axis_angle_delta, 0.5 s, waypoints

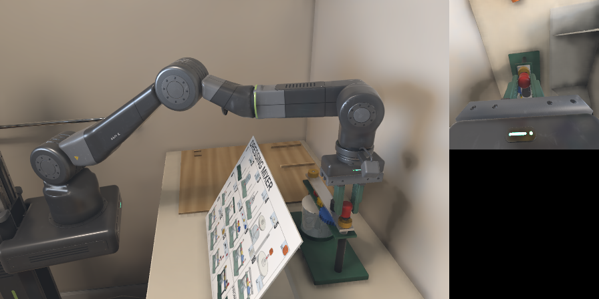R 697 -390 197, 1 0 -100, -98 17 -1, 24. Base. Camera 332 -893 632, 19 88 -44, 97 -23 -5

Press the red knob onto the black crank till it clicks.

position: 0.0 0.0 -0.1; rotation: 0.05 1.00 -0.04 0.5; gripper: 3.6
base: 0.0 0.0 0.0
